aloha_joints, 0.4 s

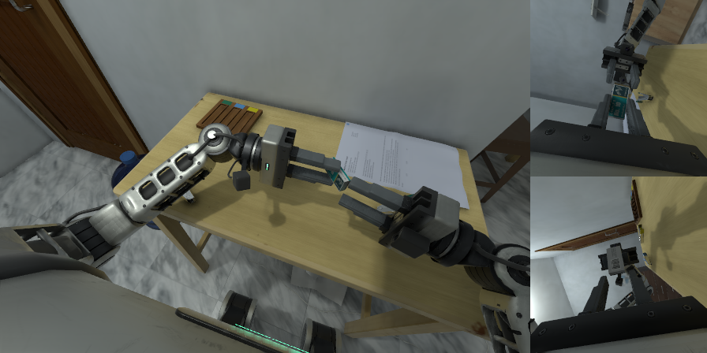R joints -10 25 -7 126 -77 56 25, 337 -54 124, 26 96 4, -3 5 -100, 37. L joints 16 28 -29 111 -73 56 -153, 371 -13 126, 1 -100 -5, -3 5 -100, 28. Torso joints 305. Base. Head 18 52. Camera 111 22 420, 58 18 -79, 30 -95 0
[0.285, 0.491, -0.512, 1.942, -1.276, 0.972, -2.664, 0.25, -0.182, 0.429, -0.119, 2.192, -1.343, 0.975, 0.433, 0.34, 0.305, 0.000, 0.000, 0.000, 0.306, 0.913]

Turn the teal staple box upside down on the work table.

[0.285, 0.492, -0.512, 1.943, -1.276, 0.972, -2.664, 0.24, -0.085, 0.410, -0.162, 2.114, -1.360, 0.972, 0.449, 0.34, 0.305, 0.000, 0.000, 0.000, 0.306, 0.913]
